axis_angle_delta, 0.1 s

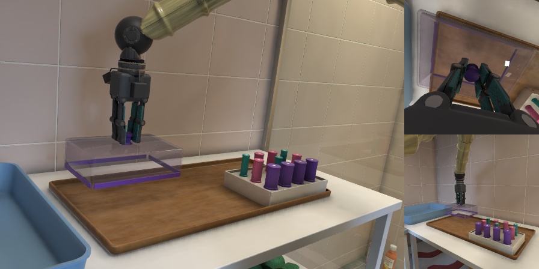R 828 80 160, 1 0 -100, -12 -99 0, 27. Camera 96 612 372, 66 -72 -21, -72 -69 11

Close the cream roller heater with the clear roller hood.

position: -1.6 -2.9 3.6; rotation: -0.05 0.95 -0.31 0.3; gripper: 1.7
